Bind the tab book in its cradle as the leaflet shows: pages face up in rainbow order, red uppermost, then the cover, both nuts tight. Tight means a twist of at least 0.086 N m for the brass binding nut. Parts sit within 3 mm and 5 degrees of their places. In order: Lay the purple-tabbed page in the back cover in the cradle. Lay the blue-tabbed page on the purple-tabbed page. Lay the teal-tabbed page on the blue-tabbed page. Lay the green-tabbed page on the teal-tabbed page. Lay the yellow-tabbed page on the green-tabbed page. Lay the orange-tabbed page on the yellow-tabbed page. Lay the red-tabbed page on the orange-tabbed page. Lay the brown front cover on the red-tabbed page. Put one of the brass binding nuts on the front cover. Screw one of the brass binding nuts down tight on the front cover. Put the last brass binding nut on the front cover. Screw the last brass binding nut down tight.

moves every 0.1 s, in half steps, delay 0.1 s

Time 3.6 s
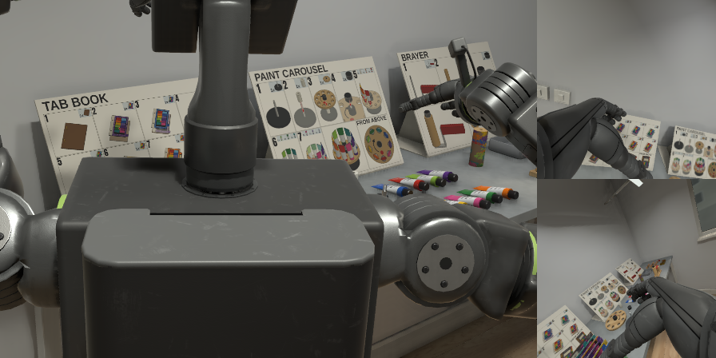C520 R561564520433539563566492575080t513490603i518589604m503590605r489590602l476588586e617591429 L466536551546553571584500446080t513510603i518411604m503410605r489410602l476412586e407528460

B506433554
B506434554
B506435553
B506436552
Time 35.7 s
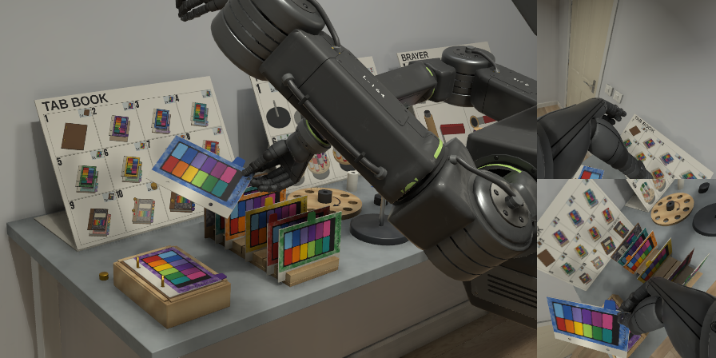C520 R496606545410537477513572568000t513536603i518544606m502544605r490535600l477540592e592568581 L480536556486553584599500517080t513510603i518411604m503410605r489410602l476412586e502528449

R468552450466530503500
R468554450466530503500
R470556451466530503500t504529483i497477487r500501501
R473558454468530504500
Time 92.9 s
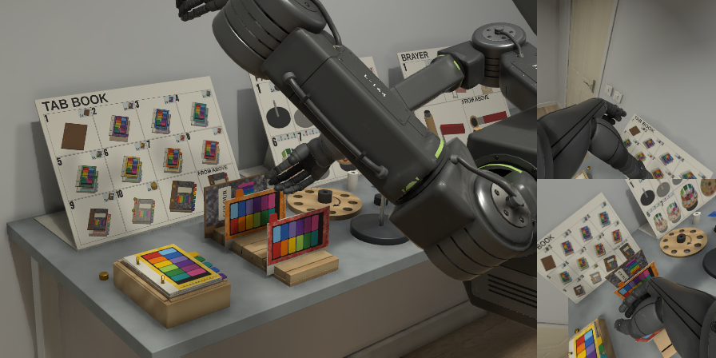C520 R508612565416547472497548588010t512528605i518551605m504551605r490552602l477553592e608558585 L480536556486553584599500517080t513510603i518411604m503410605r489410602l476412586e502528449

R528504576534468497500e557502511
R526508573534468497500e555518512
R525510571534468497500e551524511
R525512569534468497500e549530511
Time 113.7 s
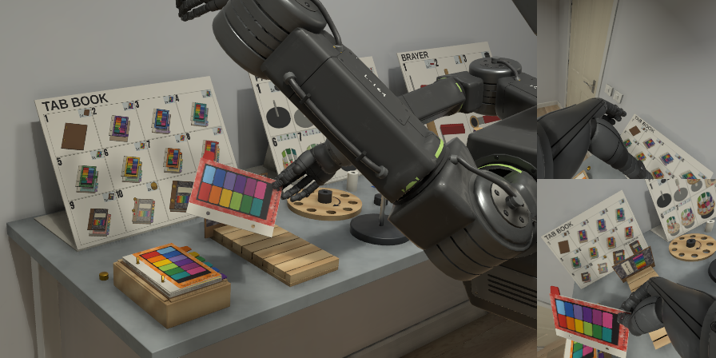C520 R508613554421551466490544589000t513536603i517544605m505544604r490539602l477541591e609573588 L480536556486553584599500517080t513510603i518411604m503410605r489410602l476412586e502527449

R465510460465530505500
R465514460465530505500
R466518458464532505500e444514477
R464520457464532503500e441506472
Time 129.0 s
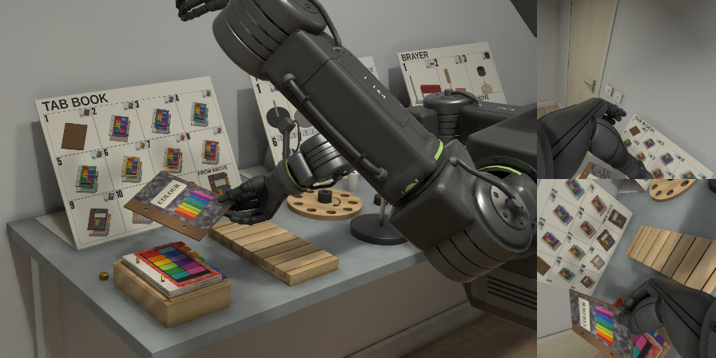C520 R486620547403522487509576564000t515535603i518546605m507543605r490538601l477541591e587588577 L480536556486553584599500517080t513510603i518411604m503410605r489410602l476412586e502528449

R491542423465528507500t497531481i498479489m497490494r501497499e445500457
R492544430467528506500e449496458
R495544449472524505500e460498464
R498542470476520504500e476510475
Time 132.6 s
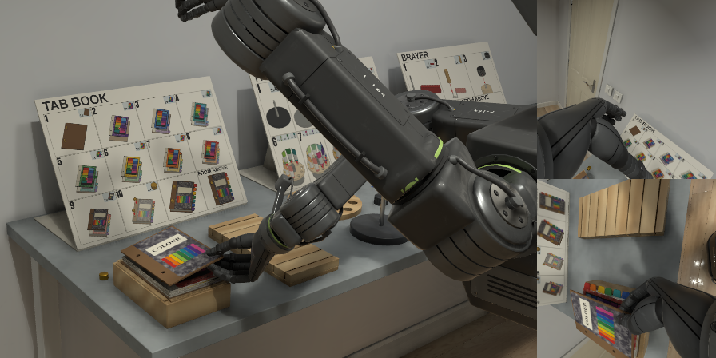C520 R484636530403519515523589538000t514534604i518545605m506542605r489538601l477541591e569585562 L480536556486553584599500517080t513510603i518411604m503410605r489410602l476412586e502527449

hold
Rt496532480i497482490m500493496r500497498
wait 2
Rt497531482i497480490m500492496r501496498
hold
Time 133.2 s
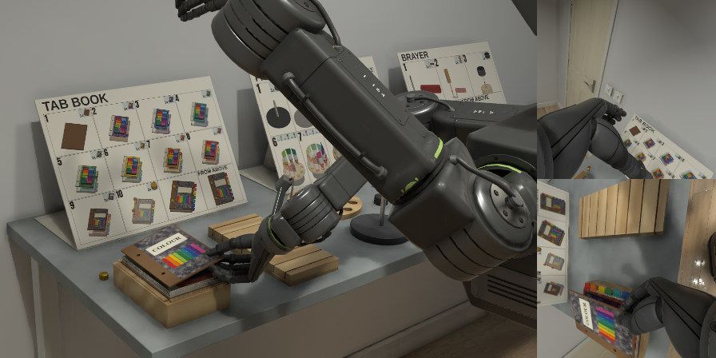C520 R484636530403518515523589538000t513535604i518546605m504543605r490539601l477541591e569585562 L480536556486553584599500517080t513510603i518411604m503410605r489410602l476412586e502527449

hold
R502500501499500502500
R502502501
R502504501499498502500
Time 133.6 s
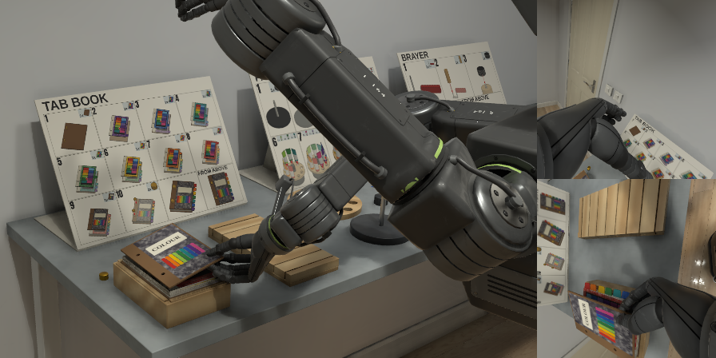C520 R484636530403518515523590538000t513534604i519545605m503542605r490539602l477541591e569585562 L480536556486553584599500517080t513510603i518411604m503410605r489410602l476412586e502527449

R502504501e497496497
R502502499502500499500e493486494
R502498499506500493500e489480489
R501496498508500492500e487476486
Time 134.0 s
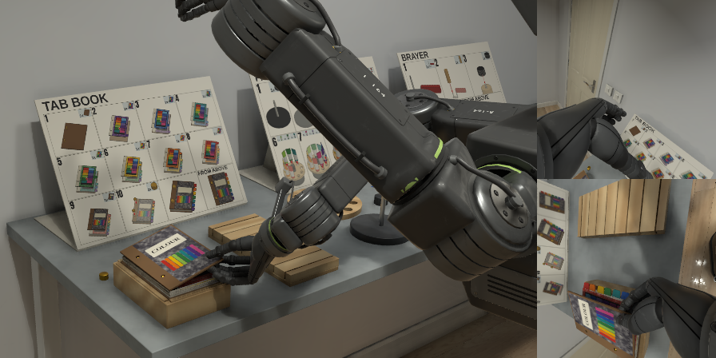C520 R483637530403518515522589539000t513534604i519545605m503542605r490539602l477541591e568584562 L480536556486553584599500517080t513510603i518411604m503410605r489410602l476412586e502527449

R501494498509500490500e486472484
R501494498
hold
R502496501501500498500
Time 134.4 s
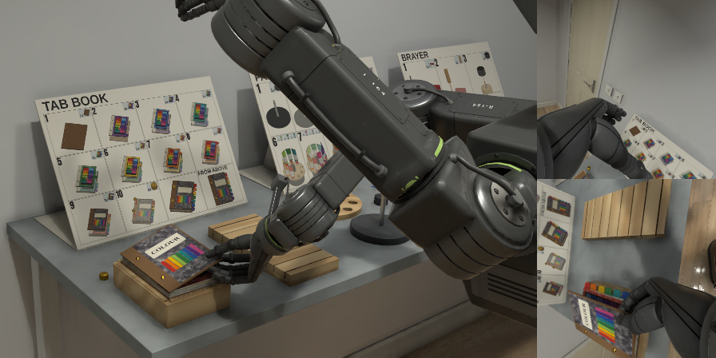C520 R483637530404522516527586543000t513534604i519545605m503542605r490539602l477541591e566580559 L480536555486553584599500517080t513510603i518411604m503410605r489410602l476412586e502527449

hold
hold
hold
hold
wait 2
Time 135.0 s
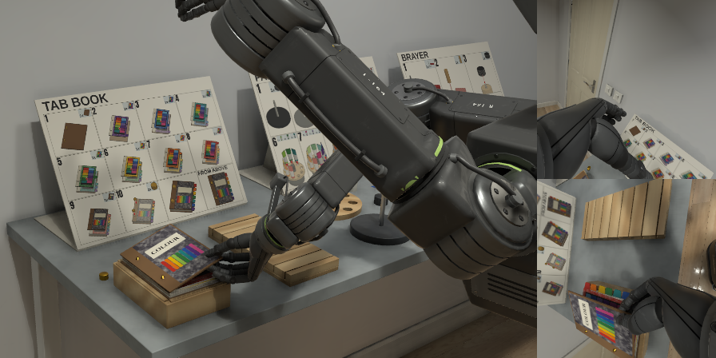C520 R483636530404523515528586543000t513534604i519545605m503542605r490539602l477541591e566580559 L480536556486553584599500517080t513510603i518411604m503410605r489410602l476412586e502527449

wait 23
Rt496531481i497480488m501493496
hold
hold
Rt498527485i498482491m500494497r500497498
Rt497512495i499492497m500497499r500499499
Rt500499500i501500500m500501500r500501500
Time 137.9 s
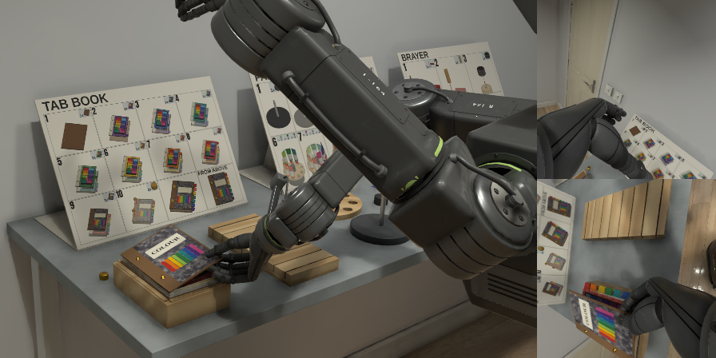C520 R483636530404523515528586543000t513534604i518545605m504542605r490539602l477541591e566580559 L480536556486553584599500517080t513510603i518411604m503410605r489410602l476412586e502527449

Ri500501500l500501500
Rt500498500i500502500m500502500r500502500l500503500
Ri500502500m500502500r500503500
Rt499497500i500503500m500503500r500504500l500504500
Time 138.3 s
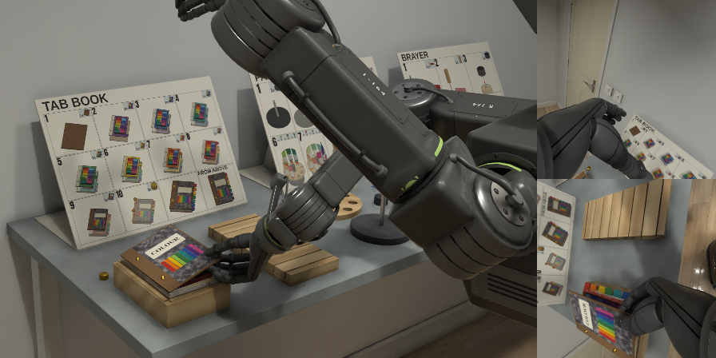C520 R483636530404523516528586543001t514532604i518547605m504544605r490540602l477542591e566580559 L480536556486553584599500517080t513510603i518411604m503410605r489410602l476412586e502527449

hold
hold
hold
hold
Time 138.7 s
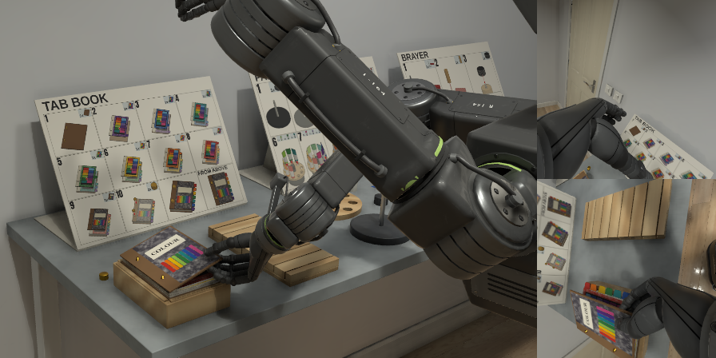C520 R483636530404523516528586543006t513529604i518550605m504547605r490544602l477546591e566580559 L480536556486553584599500517080t513510603i518411604m503410605r489410602l476412586e502527449

R509502498t500501500
R519504497
R528508497e503494505
R530508496t500499500m500501500l500501500e503488505
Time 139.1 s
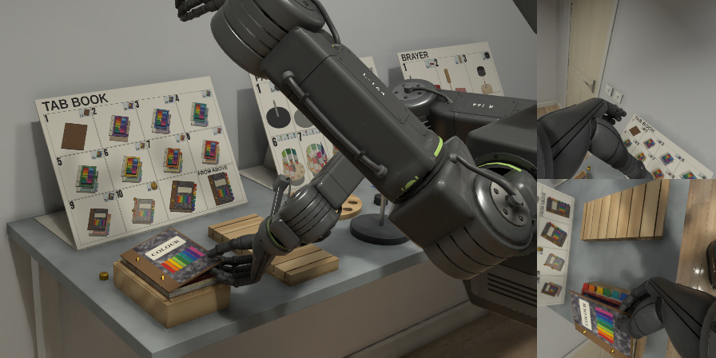C520 R485637530404523516528586543006t513530604i518550605m504547605r490544602l477546591e566580559 L480536556486553584599500517080t513510603i518411604m503410605r489410602l476412586e502527449

R537502493t500498500i500502500m500504500r500506500l500506500e504484507
R546490491r500507500e506474508
R541470494502498499500i499500500l500506500e507448506
R526448496505496495500i500499500
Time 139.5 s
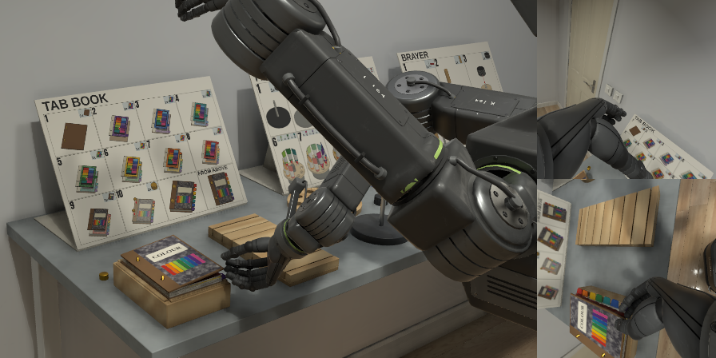C520 R492637528404523515527586543010t513528604i518552605m504550605r490550602l477551591e567577561 L480536556486553584599500517080t513510603i518411604m503410605r489410602l476412586e502528449

R513436499506492493500i500499500
R504430501508488492500
R501434502511484489500
R499442502514480485500
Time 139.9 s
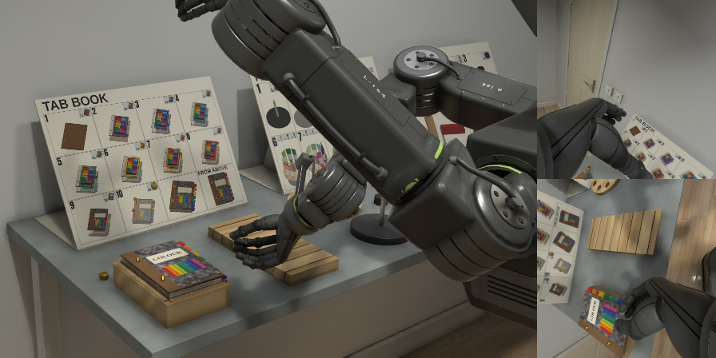C520 R494626528404526511528583548010t513528604i518551605m504551605r490551602l477553591e569566562 L480536556486553584599500517080t513510603i518411604m503410605r489410602l476412586e502528449

R501452502517476482500
R501458502520472480500
R499462502520470478500e514452495
R499462502520470478500
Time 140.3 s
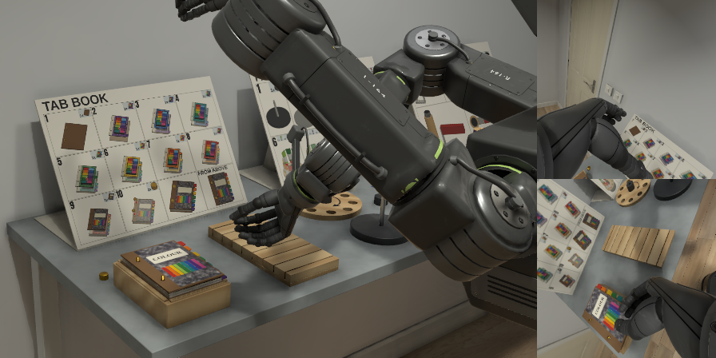C520 R494618528407537500529574561010t513528604i518551605m504551605r490551602l477553591e572558562 L480536556486553584599500517080t513510603i518411604m503410605r489410602l476412586e502528449

R500462500520468478500
R502462501520468478500
R499464502523468477500
R499464502522470479500
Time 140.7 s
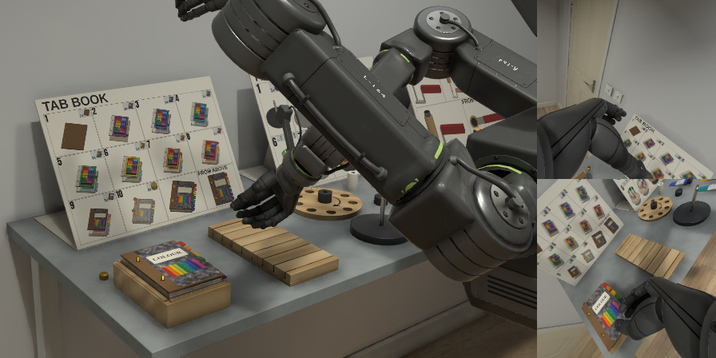C520 R494612528414550488525561575010t513528604i518551605m504551605r490551602l477553591e574550561 L480536556486553584599500517080t513510603i518411604m503410605r489410602l476412586e502528449

R500474500517478484500
hold
R502494501
hold
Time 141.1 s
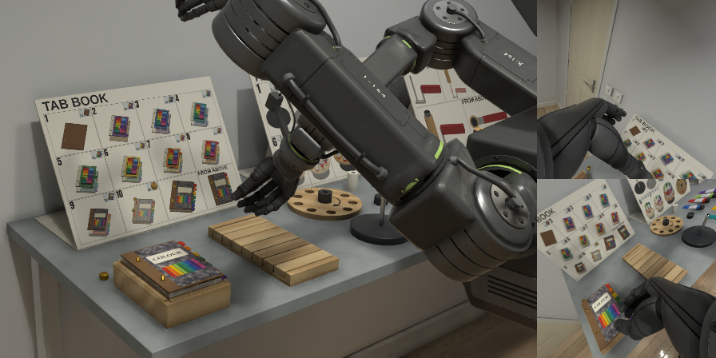C520 R493609528421559482520552583010t513528604i518551605m504551605r490551602l477553591e576545560 L480536556486553584599500517080t513510603i518411604m503410605r489410602l476412586e502528449

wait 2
Rt500497501i500504501m500499499
Rt499487502i499515502m500491490r500494496l501497499
Rt499474501i497528501m501485475r501482481l504487492
Rt500467499i496532498m501487466r502481466l507478477
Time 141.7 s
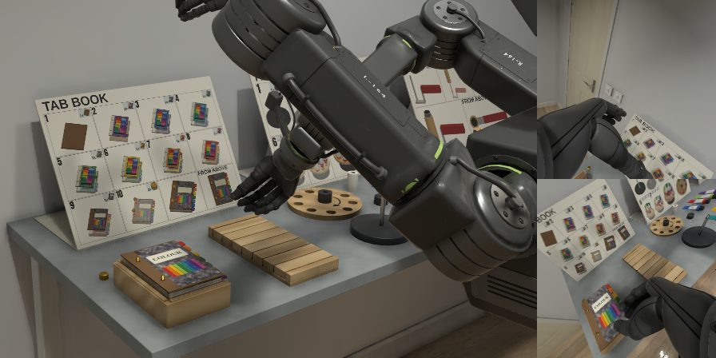C520 R493608528421559483520552583015t513524605i518556606m504548603r490550601l477553591e576545560 L480536556486553584599500517080t513510603i518411604m503410605r489410602l476412586e502528449

Rt501473497i496524496m501495469r501491463l505482467
Rr501498475l501493468
Rt500493498
Rm500500497l500501494
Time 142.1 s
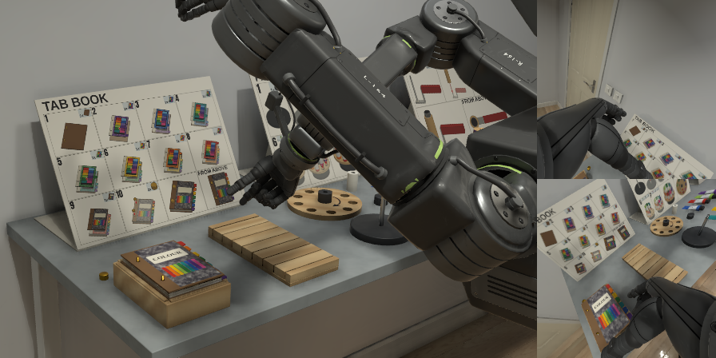C520 R493608528421559483520552583057t513492604i513587605m505536565r492533561l483531558e576545560 L480536556486553584599500517080t513510603i518411604m503410605r489410602l476412586e502528449

Rr500501497l500501498
Rm500500499
Rr500500499l500500499
Rr500500499
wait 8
B500498503
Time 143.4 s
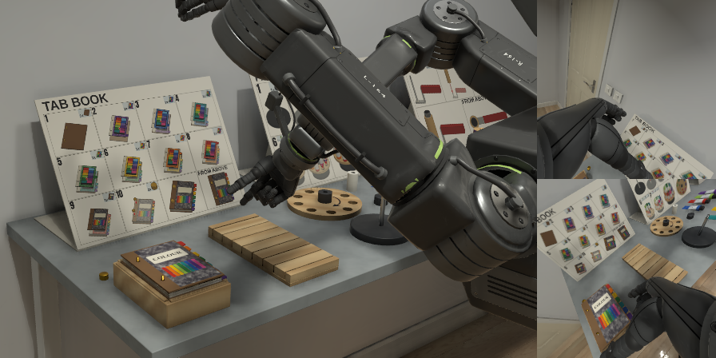C520 R493608528421559483520552583060t513489603i513588604m505536562r492533556l482532550e576545560 L480536556486553584599500517080t513510603i518411604m503410605r489410602l476412586e502528449

B501494510
B502487519
B503481528
B504475538
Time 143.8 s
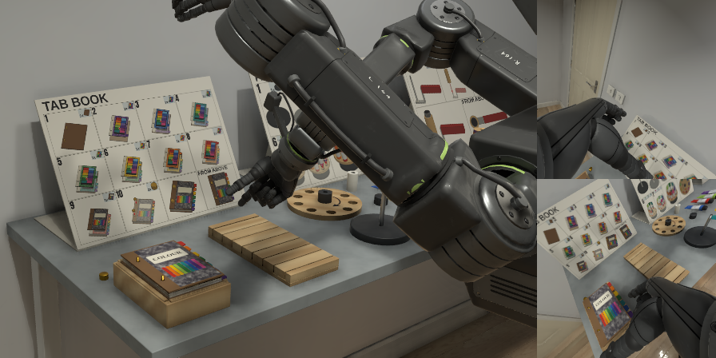C520 R493608527422559480518552584060t513489603i513588604m505536562r492533556l482532550e574545562 L478536553483553583598500520080t513510603i518411604m503410605r489410602l476412586e504528448

B506469546
B507464554
B508460561
B509456567
